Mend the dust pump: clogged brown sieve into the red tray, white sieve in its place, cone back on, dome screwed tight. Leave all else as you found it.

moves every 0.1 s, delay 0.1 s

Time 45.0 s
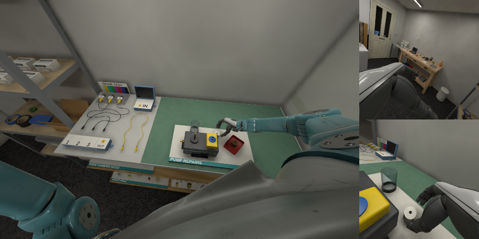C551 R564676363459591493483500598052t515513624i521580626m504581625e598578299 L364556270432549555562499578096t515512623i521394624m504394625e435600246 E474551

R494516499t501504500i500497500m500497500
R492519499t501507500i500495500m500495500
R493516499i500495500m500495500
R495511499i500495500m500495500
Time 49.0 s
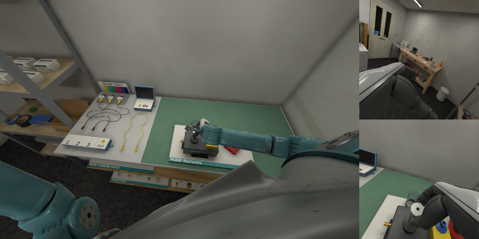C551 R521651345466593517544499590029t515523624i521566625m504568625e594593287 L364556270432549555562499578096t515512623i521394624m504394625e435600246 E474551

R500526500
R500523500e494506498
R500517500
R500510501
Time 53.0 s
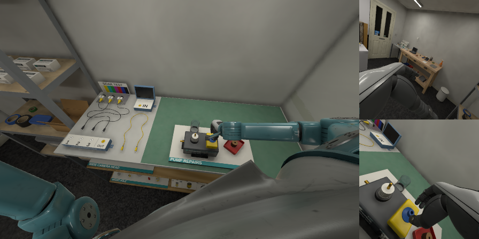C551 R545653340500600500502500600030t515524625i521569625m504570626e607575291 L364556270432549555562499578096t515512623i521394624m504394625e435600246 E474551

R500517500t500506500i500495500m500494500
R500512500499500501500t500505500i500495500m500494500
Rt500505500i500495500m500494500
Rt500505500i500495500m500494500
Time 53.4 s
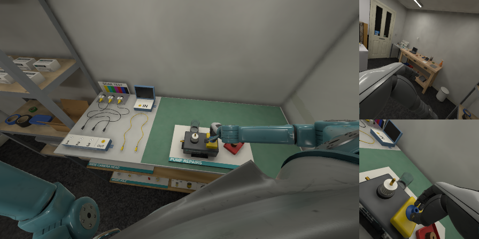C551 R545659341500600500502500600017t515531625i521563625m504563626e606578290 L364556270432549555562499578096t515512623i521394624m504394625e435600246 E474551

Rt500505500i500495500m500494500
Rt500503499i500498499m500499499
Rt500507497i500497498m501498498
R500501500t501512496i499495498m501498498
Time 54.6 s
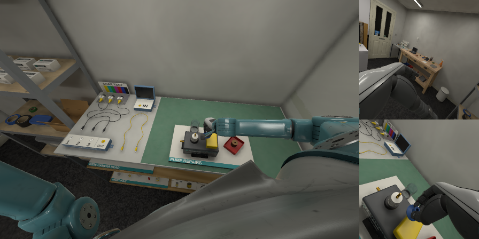C551 R534649342500600500486500599010t515534624i521560625m504559625e603577294 L364556270432549555562499578096t515512623i521394624m504394625e435600246 E474551

R471492504500488501500
R482499502500493500500
R491504501500496500500
R497505500
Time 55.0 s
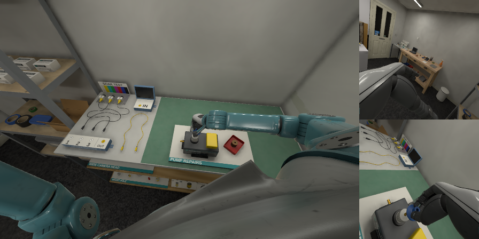C551 R522646344499600499469501595010t515534624i521560625m503559625e598580298 L364556270432549555562499578096t515512623i521394624m504394625e435600246 E474551

R500503500
hold
hold
R501503499501500501500
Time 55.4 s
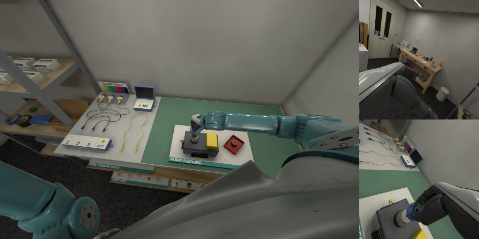C551 R521647344499600499467501595010t515534624i521560625m503559625e597581298 L364556270432549555562499578096t515512623i521394624m504394625e435600246 E474551

R501506498503500502500
R501509498
R500510499
R499513500
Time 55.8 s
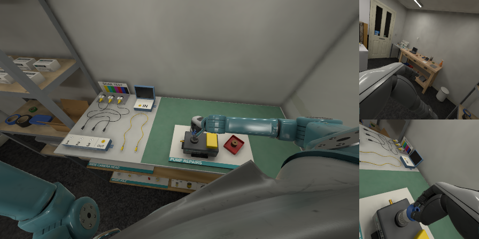C551 R521649344498600502467498595010t515534624i521560625m503559625e597582297 L364556270432549555562499578096t515512623i521394624m504394625e435600246 E474551

R500515501
R500512500
R500507500
R500503500
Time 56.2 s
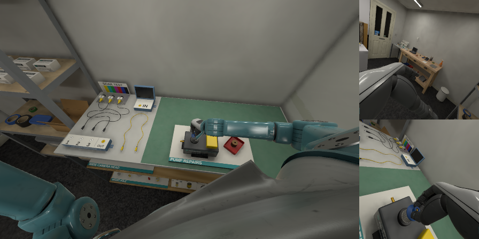C551 R521655344498600501467498595010t515534624i521560625m503559625e596584296 L364556270432549555562499578096t515512623i521394624m504394625e435600246 E474551

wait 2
R500500500
hold
Rt500503499i500498499m500499499
Rt501500500i500499500m500499500
Rt500499500i500501500m500501500
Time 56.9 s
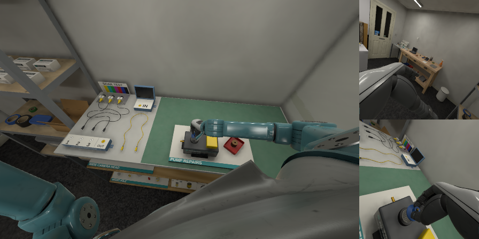C551 R521655344498600502467498595011t515534624i521560625m503559625e596585295 L364556270432549555562499578096t515512623i521394624m504394625e435600246 E474551

Rt500499500i500502500m500502500
Rt500498500i500503500m500503500
Rt500497500i500503500m500503500
Rt500497500i500504500m500504500
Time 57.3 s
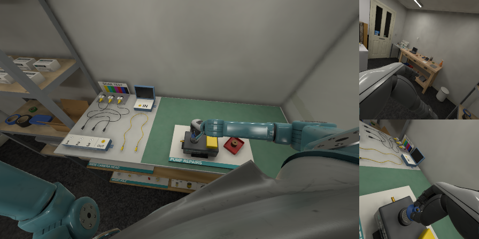C551 R521655344498600502467498595014t516532624i521562625m503561625e596585295 L364556270432549555562499578096t515512623i521394624m504394625e435600246 E474551

Ri500502500m500504500
hold
Rt500499500m501501500
R500495501t500495500i500505500m501505500
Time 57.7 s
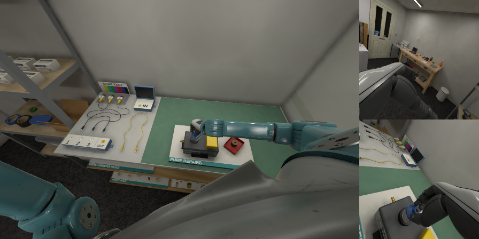C551 R521655344498600502467498595021t515529624i521565625m503565625e596585295 L364556270432549555562499578096t515512623i521394624m504394625e435600246 E474551

R500485502500499500500t500489500i500510500m501510500
R501483510500495499500t500485500i500515500m500515500
R503492520500489499500t500482500i500517500m500517500
R504503528499484499500t500484500i500515500m500515500
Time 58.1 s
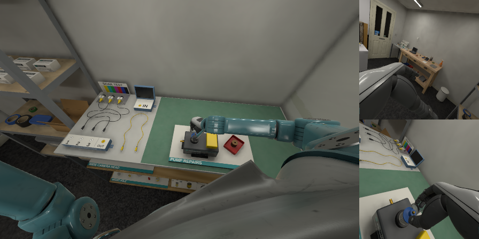C551 R521651345498600502465498594039t515520624i521574625m504574626e597582297 L364556270432549555562499578096t515512623i521394624m504394625e435600246 E474551

R505508532499482500500i500510500
R504509532500482500500
R504510532500482500500
R504512531500482499500
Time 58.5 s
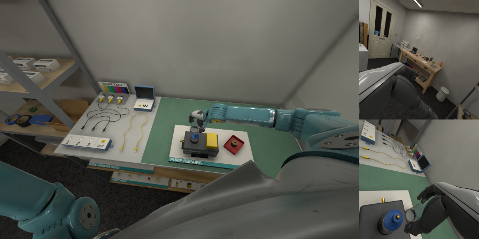C551 R523653357499600500443499583069t515505625i521589626m504589626e595578302 L364556270432549555562499578096t515512623i521394624m504394625e435600246 E474551

R504513531500482499500
R503513527500484499500
R502512521500488500500
R502511512500493500500e484503508
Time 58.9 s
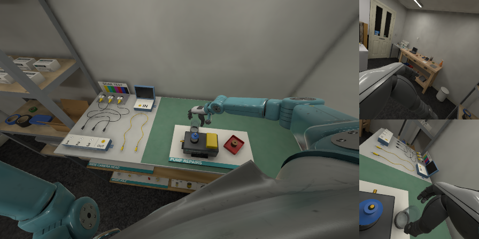C551 R525658370500600500425500566070t515504624i521589626m504589626e587575310 L364556270432549555562499578096t515512623i521394624m504394625e435600246 E474551

R501509505
R500506502500499500500
hold
hold
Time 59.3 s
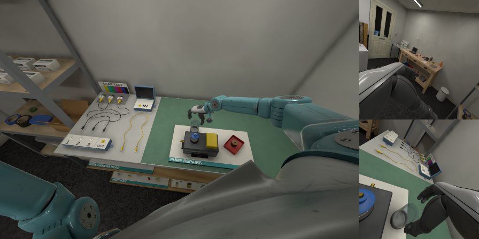C551 R525662373500600500421500561070t515504624i521589626m504589626e582576312 L364556270432549555562499578096t515512623i521394624m504394625e435600246 E474551

hold
R500510499
R500519498501499500500t500503500i500498500m500497500
R499522498t500505500i500496500m500495500
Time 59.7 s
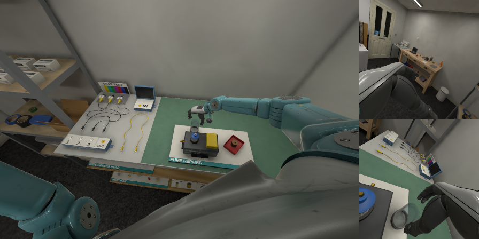C551 R525663373500600500421500561070t515504624i521589626m504589626e582577312 L364556270432549555562499578096t515512623i521394624m504394625e435600246 E474551

R500519499t500505500i500496500
R499514500t500505500i500495500m500495500
R500509500t500504500i500496500m500495500
Rt500504500i500495500m500495500
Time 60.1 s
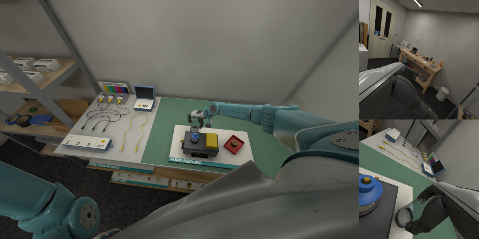C551 R525671373500600500420500561060t515509624i521585626m504584626e577583310 L364556270432549555562499578096t515512623i521394624m504394625e435600246 E474551

R500501500t500504500i500495500m500495500
Rt500504500i500495500m500500499
Rt500499500i500495500m500501500
Ri500498500
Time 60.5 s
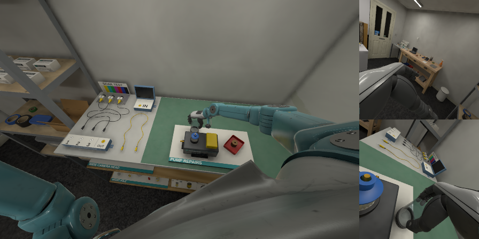C551 R525672373500600500420500561052t515513625i521579626m504580625e576583310 L364556270432549555562499578096t515512623i521394624m504394625e435600246 E474551

Rt500507499i500496499m500496499
Rt501517498i500492499m500493499
R500493500t501524496i499488498m500491498
R500481500t501521497i499487498m500493499
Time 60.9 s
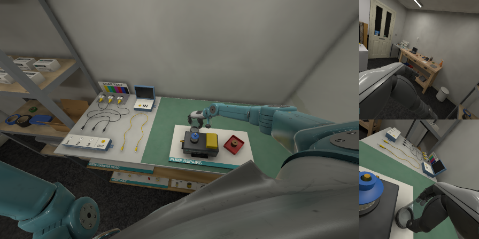C551 R525672373500600500420500561049t515514624i521577625m504579625e576583310 L364556270432549555562499578096t515512623i521394624m504394625e435600246 E474551

R500466500500498500500t501522496i499485497m500491498
R500453498500495500500
R500450494499487500500
R500456489499476499500i500486498
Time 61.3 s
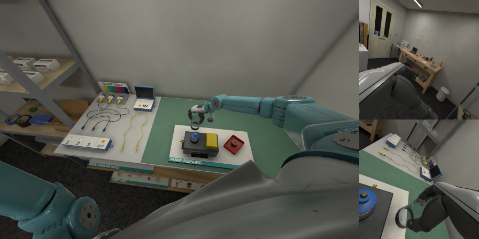C551 R525657372500600501417500556048t515514624i521577625m504578625e584576312 L364556270432549555562499578096t515512623i521394624m504394625e435600246 E474551

R498466487500467500500
R498474486500464501500e499492505
R498480486499464501500
R498484486499465500500
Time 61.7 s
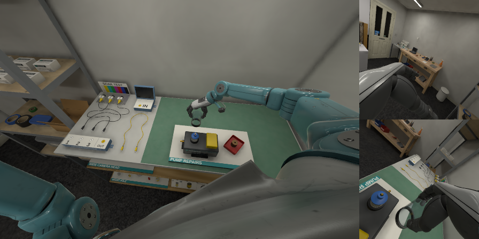C551 R524644367500600501401500515048t515514624i522577625m504578625e588570313 L364556270432549555562499578096t515512623i521394624m504394625e435600246 E474551

R498488485499464500500
R498490485500464500500
R498491486500465500500
R498492486499465500500
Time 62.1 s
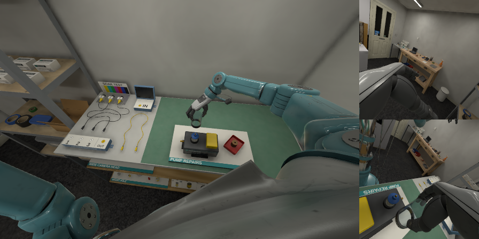C551 R524639361500600501406500465048t515514624i522577625m504578625e583569316 L364556270432549555562499578096t515512623i521394624m504394625e435600246 E474551

R499493485499465500500
R499493485500465500500e480495510
R499493486500465500500e480494509
R498494486500466499500e480495508
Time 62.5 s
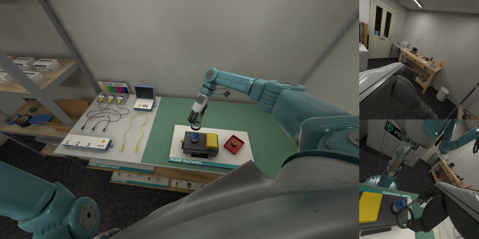C551 R523636355500600501435500424048t515514624i522577625m504578625e575568320 L364556270432549555562499578096t515512623i521394624m504394625e435600246 E474551

R498495486500466499500
R499494486500465500500
R499495486499465500500
R499496485499466500500
